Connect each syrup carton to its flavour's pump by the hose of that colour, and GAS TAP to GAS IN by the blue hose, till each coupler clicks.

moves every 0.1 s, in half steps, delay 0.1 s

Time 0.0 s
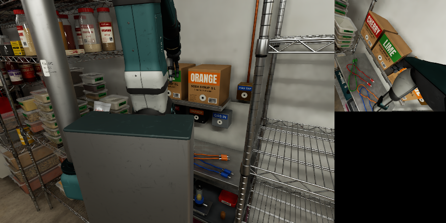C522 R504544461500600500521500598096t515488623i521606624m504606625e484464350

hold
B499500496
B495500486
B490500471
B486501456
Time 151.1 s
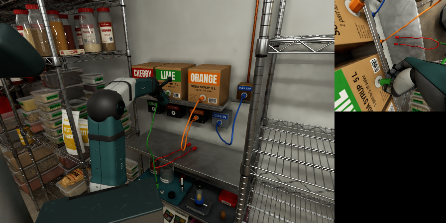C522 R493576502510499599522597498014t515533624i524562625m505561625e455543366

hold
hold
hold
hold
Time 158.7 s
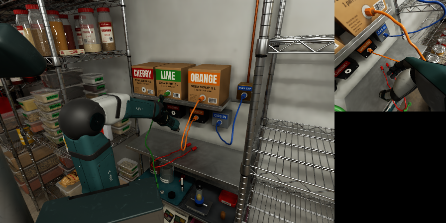C522 R495608466472553580587548499047t515516625i524578626m506578626e447543345

R497546482483474478500
R497548482483474478500
R496552484483472478500
R496556486484472479500
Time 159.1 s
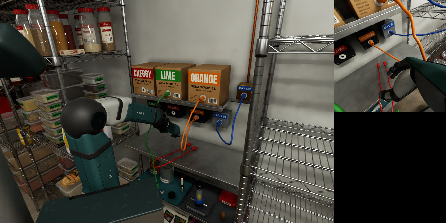C522 R494618461467567567593534512047t515516625i524578626m506578626e448543347

R497558489484472479500
R497560489484472479500
R497562489483472481500
R497560489483472481500
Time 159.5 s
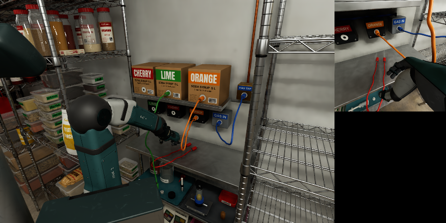C522 R494631458466578552594522527047t515516625i524578626m506578626e450542351

R496560491483472481500
R496560491485470482500
R496560491485470482500
R496560491485470482500
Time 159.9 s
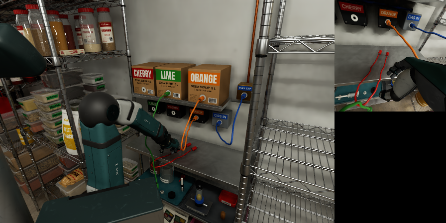C522 R493644456468588535588514544047t515516625i524578626m506578626e453542357

R496564491484470484500
R494572490484470484500
R495588488489476487500
R495600485492484490500
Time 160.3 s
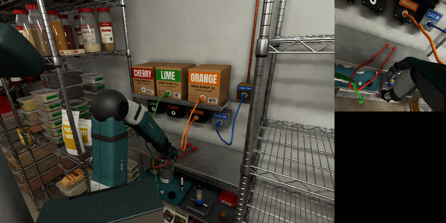C522 R492661453474595518578509562047t515516625i524578626m506578626e459544369

R494606483495488492500
R494606483497490494500
R496596484499492495500
R495580485498494496500
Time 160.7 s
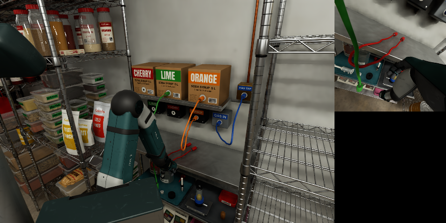C522 R491680450477596513573508568047t515516625i524578626m506578626e466548382

R496546491
hold
R501500498
hold
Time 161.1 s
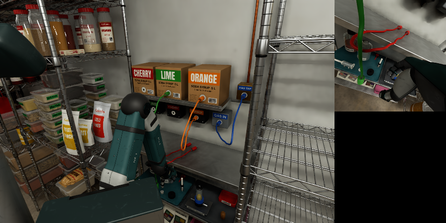C522 R491688448478597512572508569047t515516625i524578626m506578626e470553391

hold
hold
R491520515507500500500
R479544527514500499500
R467562532521500501500
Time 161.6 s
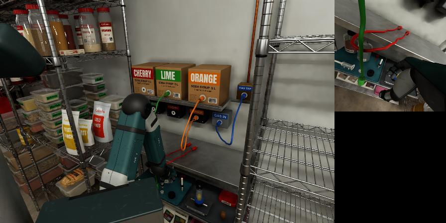C522 R490691450478596515572506569047t515516625i524578626m506578626e471554393

R459562529525500501500t501503500i500499500m500499500
R454550526525496501500t501507499i500497499m500497499
R450536526521494501500i500495500m500495500
R455522525513492501500t500505500i500495500m500494500
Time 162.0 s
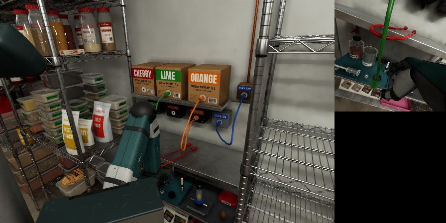C522 R480703457477592531570494571039t516521624i524575625m506575625e472569412

R463512520507492500500i500496500
R478504513503494499500t500502500i500499500m500499500
R491502504t500509498i500496499m500496498
R497500501t499500500i500499500m500499500
